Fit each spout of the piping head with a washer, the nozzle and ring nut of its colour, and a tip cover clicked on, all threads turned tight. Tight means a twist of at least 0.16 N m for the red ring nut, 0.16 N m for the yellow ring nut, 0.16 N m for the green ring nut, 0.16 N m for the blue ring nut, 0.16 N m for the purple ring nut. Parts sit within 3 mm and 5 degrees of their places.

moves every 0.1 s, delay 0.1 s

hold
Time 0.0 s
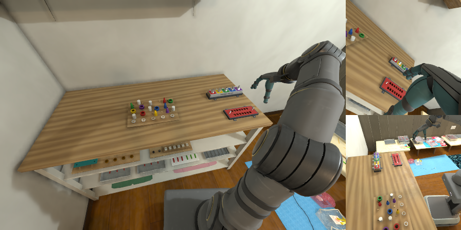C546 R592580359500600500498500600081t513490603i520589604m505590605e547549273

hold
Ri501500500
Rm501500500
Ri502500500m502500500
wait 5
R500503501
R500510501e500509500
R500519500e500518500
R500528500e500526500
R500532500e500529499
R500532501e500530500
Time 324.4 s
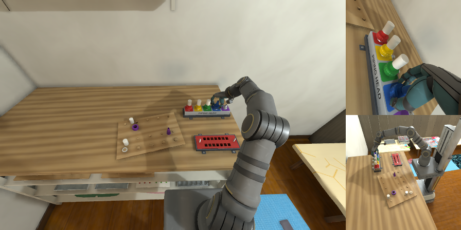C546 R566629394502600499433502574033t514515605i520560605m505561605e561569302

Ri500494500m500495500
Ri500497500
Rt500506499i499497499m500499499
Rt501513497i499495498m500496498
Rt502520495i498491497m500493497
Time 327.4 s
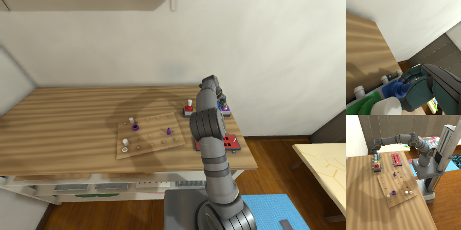C546 R568630394499600500588501547036t514514605i521562605m506563605e525570307

R499500499500427500500i499502500m500501500
R500498500501427500500t499501500m500501500
R501496501502427500500
R502495501503426501500
R502495502503426501500
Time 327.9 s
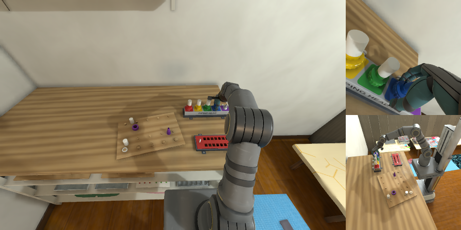C546 R567631394501600497512503599038t513514605i520564605m506564605e544560297

R501495502502425502500t500504500i500496500m500496500
R501496502502425503500t500506500i500495500m500495500
R502497501501432503500i500495500m500495500
R503499500501452503500t499500500i500495500m500495500
Ri500495500m500495500
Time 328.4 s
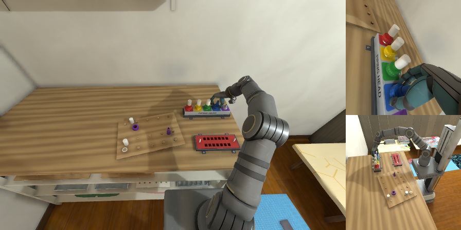C546 R566630394501600499426501567031t514516605i520560605m506560605e563572304

Ri500495500m500495500
Rt500506499i499498499m500498499
Rt501514497i499495498m500496498
R502500499t502521495i499492498m499492497
Rt502520495i499491498m499491497
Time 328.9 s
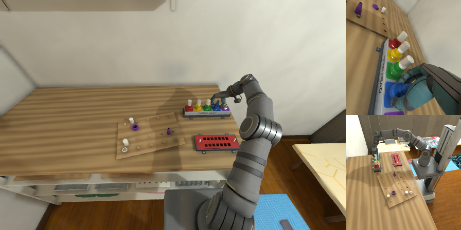C546 R567630394500600500417500555028t513517604i520557605m505558605e566579308

R501499499500506500500i499490497m500490496
R500500500500525500500t502519495i498489497e489471482
R500500500500546500500
R500500499500563500500
R501500499500571500500
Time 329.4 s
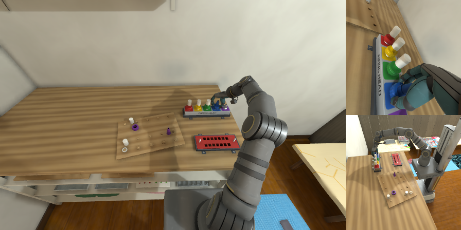C546 R567630394500600500434500575027t513518604i520557605m506558605e564573305

R501501498500574499500
R501501498500574499500
R501501498500574500500t504519495
R501501499501574500500
R501500499501574499500
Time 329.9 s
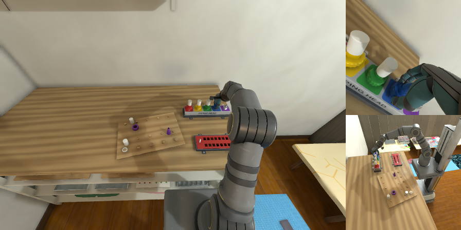C546 R567630394499600498533502594027t513519604i520558605m506558605e541560297

R500499500501574498500
R500499500501575497500
R499499500500574497500
R499499500500572497500
R499499500500567498500t501515497i498491498m499492498
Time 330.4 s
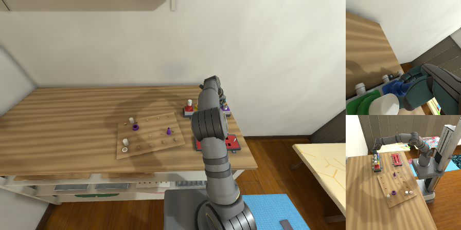C546 R568630394498600500593502536027t515518604i520557605m506558604e526569306

R498500500500549498500t501506499i499497499m500497499
R498500500500526499500t501500500i500501500m500501500
R498500500499494499500t501500500i501502500
R499499500499467500500t501499500i500502500m500502500
R499500499499446500500t501498500i500502500
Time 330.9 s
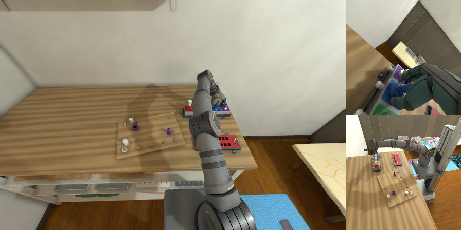C546 R567630394500600500600500492030t514517605i521559605m505560605e527584317

R499500499500434500500t501496500i500504500m500503500
R499501498500429500500
R499502499500427501500
R499501499500426500500t499500500i500502500m500502500
R500500500501426500500
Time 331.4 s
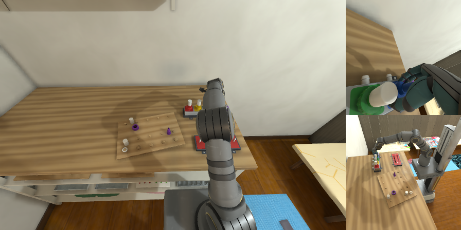C546 R567631394499600498571502570038t515513605i521563605m505563605e528565303

R500497500502427500500t498501500
R501495501503427500500
R502494501503427501500
R502495502502426502500t499502500i499498500m500499500
R502496502502425503500t500506500i499494500m500495500
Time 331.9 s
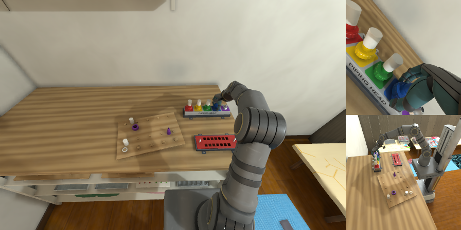C546 R567631394502600498483503599038t513514605i521564605m505564605e551561297

R502497502501426503500
R503498500501441503500t500502500i500495500m500495500
R503499499501463502500t499501500i500494500m500495500
Ri500495500m500495500
Ri500499500m500497500
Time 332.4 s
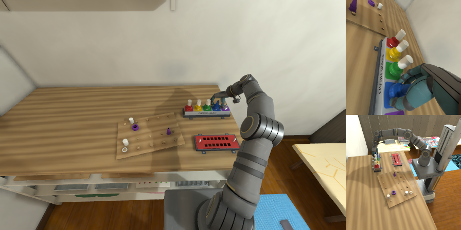C546 R567630394501600500418501558030t513515605i520558606m505558605e565577307

Rt500508499i500497499m500498499
Rt501515497i499493498m500495498
Rt502521494i499489497m500491496
R501500500499515501500
R500500500499536500500t502520495i498487497m500489496
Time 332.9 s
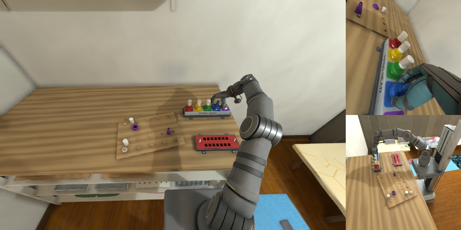C546 R567630394500600500417500555027t513518605i521557606m505558605e566579308

R500500500500556500500
R500500499500567500500
R501500498501562500500
R501500498501549500500
R502500499501537500500
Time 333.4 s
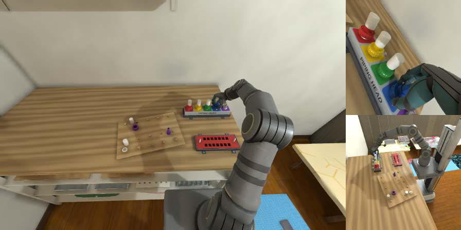C546 R567630394500600499471501596026t510518604i521556606m506558605e558564298

R502500499500530500500t508520495i498489496m499488496
R502500499500527500500
R501500500500497500500
Rt510520495
hold
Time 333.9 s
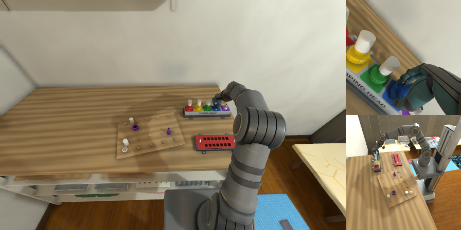C546 R567630394500600500499500600026t509518604i521556605m506558606e550560296

Rt510521495
hold
hold
R500500500500504500500
R500500500500509500500
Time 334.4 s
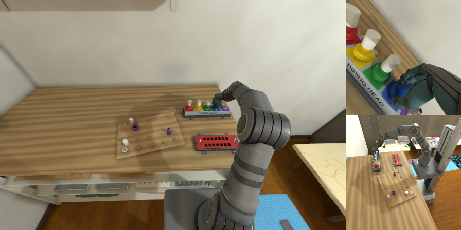C546 R567630394500600500490500600026t512518605i521556605m505558605e553561296

R500499500500513500500t509521494i497488496
R500499500500515500500
R500500500500516500500
R501500500500498500500
Rt503519494
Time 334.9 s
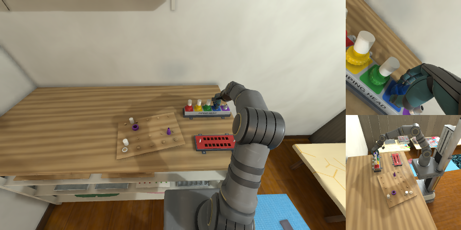C546 R567630394500600500506500600025t517519605i520555605m505558605e549560296

hold
hold
Rt500518495i498490497
Rt499513497i499493498m500492497
R502499499500499500500t500504499i500498499m500497499
Rt500499500i500501500m500501500
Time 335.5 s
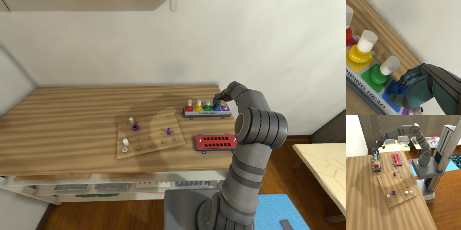C546 R567630394500600500498500600024t519519604i520555605m505558605e551560296

R501499499500498500500t500499500i500501500m500501500
R501496500t500498500i499501500m500502500
R501490500t500498500i499502500m500502500
R501481500i499501500
R501468500
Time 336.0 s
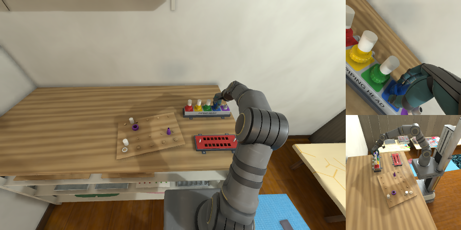C546 R567629394500600500497500600030t519517604i520558605m505561606e551560296

R498458500
R488450498500499500500t497501500i500502500
R474449495500498500500t495501500
R455462492500497500500
R441478489500496500500t496501500
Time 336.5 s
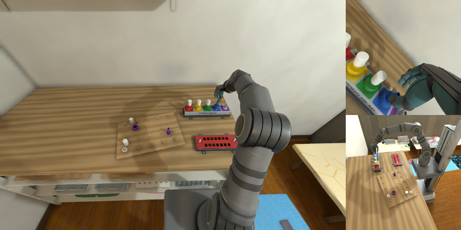C546 R564614394500600500496500600031t517517604i520560605m505561606e549558293

R432495488500495500500
R429504487500494500500
R428509487500494500500
R427511487499494500500
R427512487499495500500
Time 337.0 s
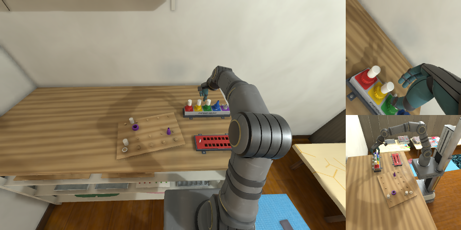C546 R540610390500600501489499599031t513517604i520561605m505561606e541554286

R427511487500494500500
R427511486500494500500
R427511486500494500500
R427511486500494500500
R428512487500495500500
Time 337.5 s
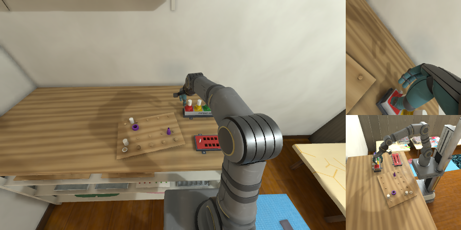C546 R512615385500600500482500598031t513518604i520561605m505561606e535553284

R428512487500495501500
R428511487500495501500
R427511487500494500500
R427511487500494500500
R427512487500494500500
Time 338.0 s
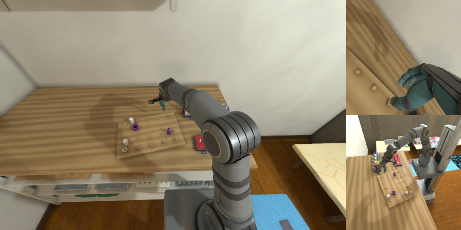C546 R484619380500600500475500597031t513518604i520561605m505561606e527555287

R428512486500494500500
R429511487500494501500
R432511487500495501500
R439510489500496501500
R449510490500496500500
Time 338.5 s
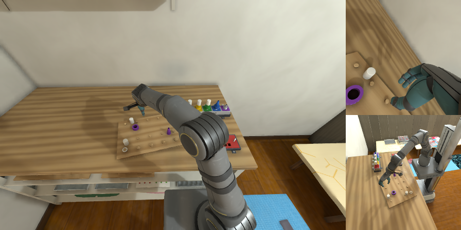C546 R457624375501600500468500595031t513518604i520561605m505561606e516561292

R463509493
R476509495
hold
R495503499500499501500
hold
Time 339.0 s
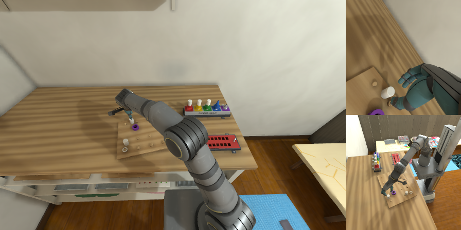C546 R442627372501600500465501594031t513518604i520561605m505561606e508567294

hold
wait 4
R502499501
hold
hold
hold
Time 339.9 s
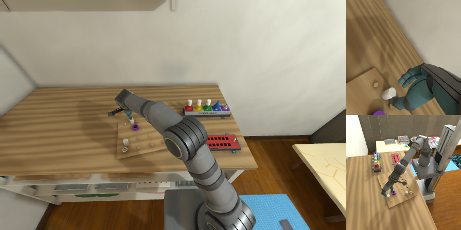C546 R441628373500600500464500593031t513518604i520561605m505561606e508567294

R501506501
R500512502
R500520503
R500523502501501500500
R500522502
R501517501
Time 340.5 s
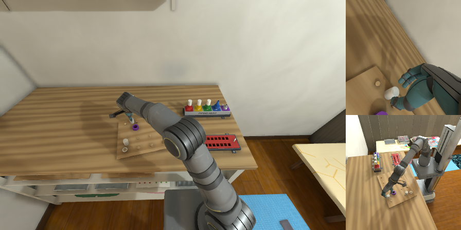C546 R441632373500600500464500593031t513518604i520561605m505561606e507568295

R501510501
hold
hold
R501500500t500502500i500497500m500497500
Rt500505500i500495500m500494500
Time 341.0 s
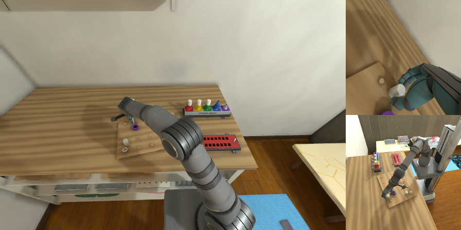C546 R441637373500600500465500594031t513518604i520561605m505561606e506569295

hold
Rt500504500i500495500m500494500
Rt500504500i500495500m500494500
Rt500504500i500495500m500494500
Rt500499500m500494500
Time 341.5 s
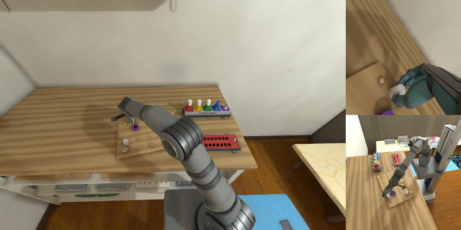C546 R441637373500600501465500594019t513523604i520555605m505554606e506569295

Rt500504499m500498499
Rt501513496i499495498m500495497
Rt502521493i499493497m500493495
Rt502521493i498492497m500492496
Rt501520493i498490496m499491496
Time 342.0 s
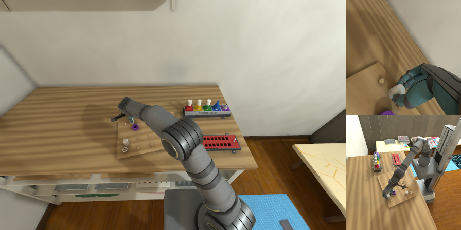C546 R441637373500600501465500594015t513524604i520553605m505551605e506569295

Rm499491496
hold
Rt502519494
hold
hold
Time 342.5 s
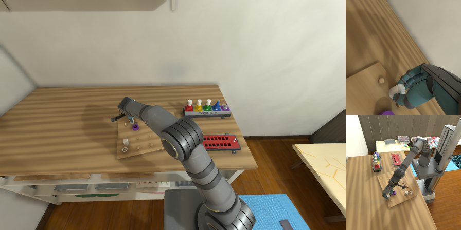C546 R441637373500600501465500594014t512525604i520553605m505551605e506569295

R501492500
R502483500
R504470501
R511461502
R527459505
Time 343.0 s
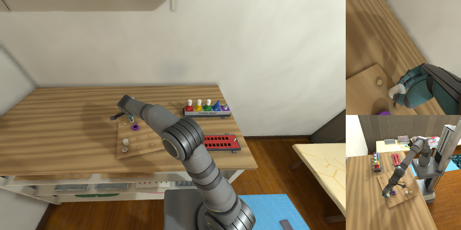C546 R441633373500600501465500594014t512525604i520553605m505551605e507568295

R545463508
R560471510
R568479511
R572484512
R573487512499501501500
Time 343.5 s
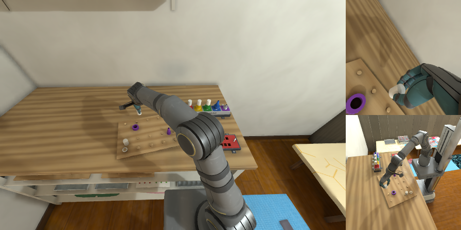C546 R460620377500600501465499594014t512525604i520553605m505551605e520559291

R574488512
R574488512
R574488512
R574488513
R574488513
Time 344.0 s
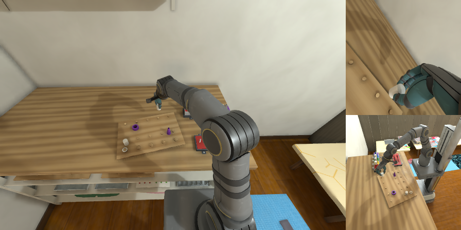C546 R484616381499600500466500594014t512525604i520553605m505551605e530555287

R573489513
R573489513
R573489512
R574488512500501501500
R574488512
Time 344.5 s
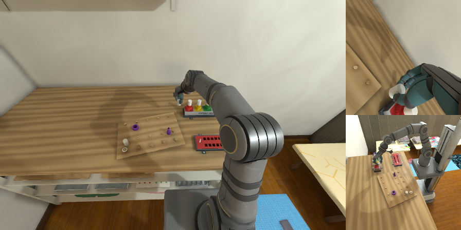C546 R512612385499600500466500594014t512525604i520553605m505551605e538553285

R574488513
R574489513
R573489512
R574489512501500500500
R573491512t503519494i498489497
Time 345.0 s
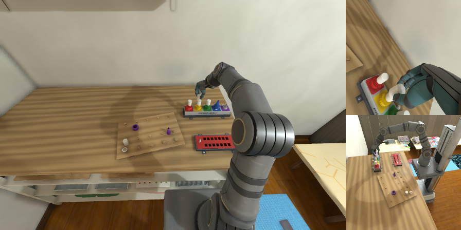C546 R543607390498600500466499594014t512525604i520553605m505551605e547556290

R570495512
R558505510
R544515507500501501500
R527520504
R514520502
